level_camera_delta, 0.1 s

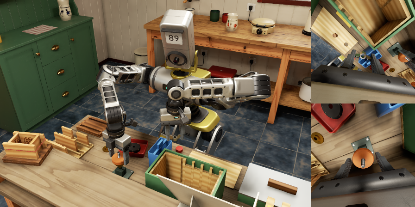R -167 785 866, 0 100 0, 79 0 -61, 71. L 59 685 868, 0 100 0, -100 0 -9, 44. Base. Camera 1687, -1 52 85, 100 2 0

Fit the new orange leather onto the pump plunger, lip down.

R500494500 L500500500500500500490 B500500500
